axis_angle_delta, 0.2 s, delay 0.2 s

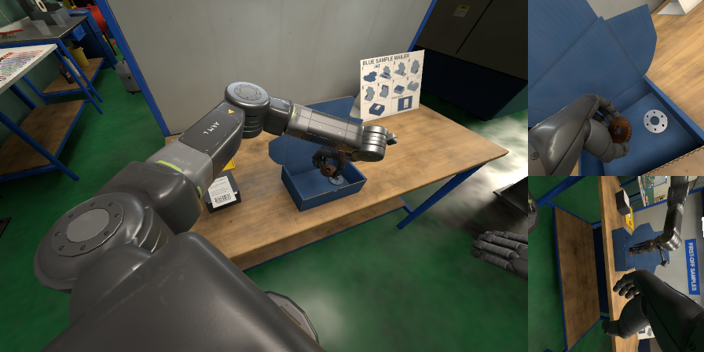R 469 -269 1007, 57 5 -82, -9 100 0, 57, tips 15 11 125, 21 83 126, 4 83 125, -12 83 122, -28 86 109. L 549 153 951, -1 0 -100, -51 -86 0, 47, tips 15 -14 124, 22 -76 125, 4 -76 126, -12 -69 121, -27 -71 109. Base. Head 39 49. Camera 59 46 1433, 50 42 -76, 63 -78 -1

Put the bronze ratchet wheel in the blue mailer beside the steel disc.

right position: 0.0 0.1 0.1; rotation: -0.48 -0.88 0.08 0.1; gripper: 5.7; thumb: 0.0 0.0 0.0; index: 0.0 0.0 0.0; middle: 0.0 0.0 0.0; ring: 0.0 0.0 0.0; little: 0.0 0.0 0.0
left position: 0.3 0.1 -7.9; rotation: -0.13 -0.95 -0.29 0.4; gripper: 3.3; thumb: 0.1 -1.8 -0.3; index: -0.1 1.1 -0.2; middle: 0.0 0.7 -0.2; ring: 0.0 0.0 0.0; little: 0.0 0.0 0.0
base: 0.0 0.0 0.0
head: -0.2 0.0
